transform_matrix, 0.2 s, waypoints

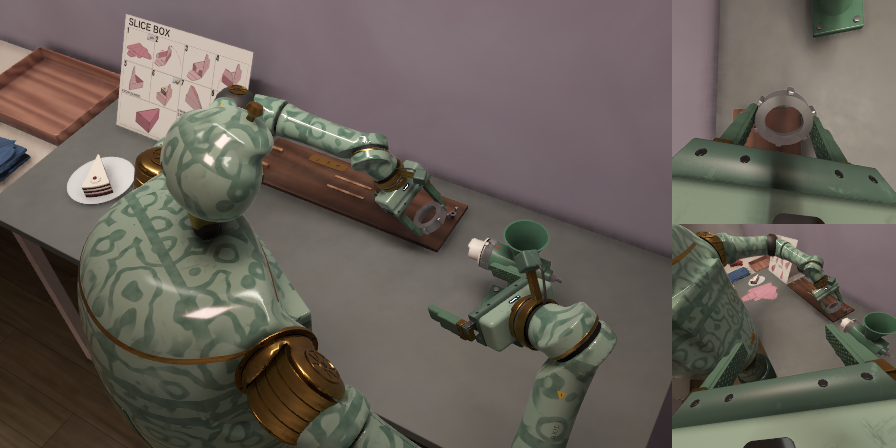R 344 -214 1245, -9 90 -43, 99 11 1, 110. L 540 174 954, 43 -35 -83, -90 -25 -36, 70. Base. Camera -89 -749 2119, 28 63 -72, 87 -49 -9
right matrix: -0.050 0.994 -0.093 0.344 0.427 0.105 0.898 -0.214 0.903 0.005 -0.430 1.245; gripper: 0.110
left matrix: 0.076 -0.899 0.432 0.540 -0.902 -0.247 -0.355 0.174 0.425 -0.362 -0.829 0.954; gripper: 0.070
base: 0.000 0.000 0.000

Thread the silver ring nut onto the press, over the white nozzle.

right matrix: -0.051 0.994 -0.092 0.343 0.427 0.105 0.898 -0.214 0.903 0.006 -0.430 1.246
left matrix: -0.028 -0.872 0.489 0.534 -0.853 -0.234 -0.467 0.143 0.521 -0.430 -0.737 0.964; gripper: 0.060
